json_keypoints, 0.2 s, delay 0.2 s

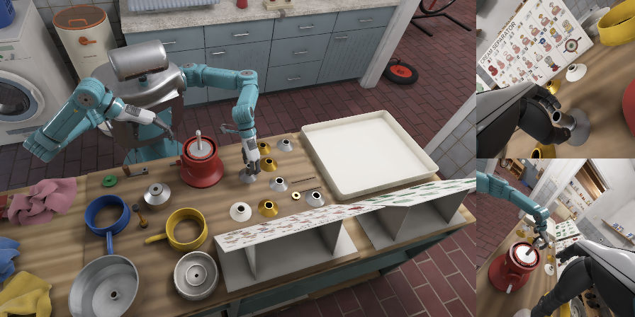R 558 -121 1095, 11 13 -99, 64 75 17, 96, tips 15 -12 123, 21 106 124, 4 106 125. L 722 171 874, 0 0 -100, -98 17 0, 41, tips 15 -18 124, 24 -75 125, 6 -75 126. Base. Camera 1196 -289 1767, -47 40 -79, 60 80 4
{"right": {"points": [544.9, -137.0, 1213.1, 521.0, -164.7, 1084.9, 594.7, -77.4, 1104.8], "thumb": [15.0, -12.0, 123.1], "index": [21.2, 105.7, 124.2], "middle": [4.1, 106.3, 125.3]}, "left": {"points": [722.4, 171.3, 994.2, 692.0, 176.7, 874.3, 752.3, 166.1, 874.2], "thumb": [15.2, -18.5, 124.3], "index": [23.6, -74.7, 125.3], "middle": [5.9, -74.7, 125.5]}, "base": [0.0, 0.0, 0.000]}

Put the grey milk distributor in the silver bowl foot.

{"right": {"index": [21.2, 105.6, 124.3]}, "left": {"points": [722.3, 171.4, 994.2, 698.8, 175.6, 874.2, 745.5, 167.4, 874.1], "thumb": [15.3, -25.1, 124.4], "index": [23.6, -66.3, 125.3], "middle": [5.9, -66.3, 125.6]}}
